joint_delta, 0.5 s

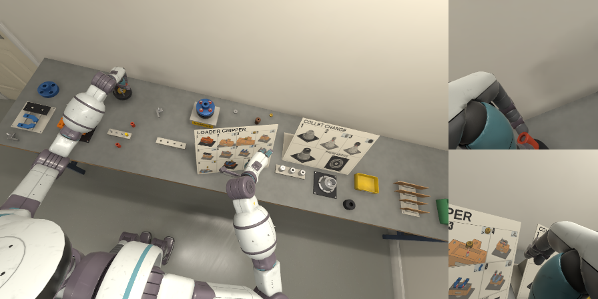R joints 4 65 19 134 24 -81 60, 568 -517 246, 30 -17 -94, 81 -48 35, 119, tips 21 -14 152, 30 130 154, 6 130 155. L joints 59 25 -26 81 11 -72 35, 914 291 94, 16 6 -99, -95 -25 -17, 4, tips 22 -41 153, 24 -76 154, 9 -55 79. Torso joints 520. Base. Camera 231 -329 1169, 37 -3 -93, 20 -97 11

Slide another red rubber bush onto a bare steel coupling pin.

Rt500500500i500500500m500500500 L493498499494495512502496t501490497i501509497m500500500 B500500500
